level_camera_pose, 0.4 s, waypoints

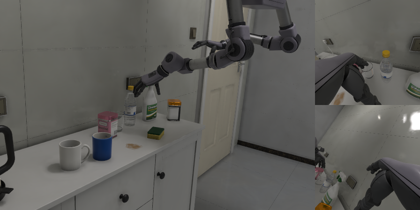R 271 145 1815, -65 74 -17, -75 -66 1, 96, tips 15 -12 123, 26 105 125, 5 106 125, -16 106 122, -40 102 103. L -33 322 1473, -6 92 38, 99 1 14, 96, tips 15 12 123, 26 -104 125, 5 -106 125, -16 -107 121, -40 -102 103. Base. Camera 530, 1 25 97, 100 -6 0
R568536704435574483425434501096t500500500i500500500m500500500r500500500l500500500 L492580618494592538599501514096t500500500i500500500m500500500r500500500l500500500 B500500500

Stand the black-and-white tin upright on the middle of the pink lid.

Rl500500501 L492580618494592538599501514095i500498500 B447424375
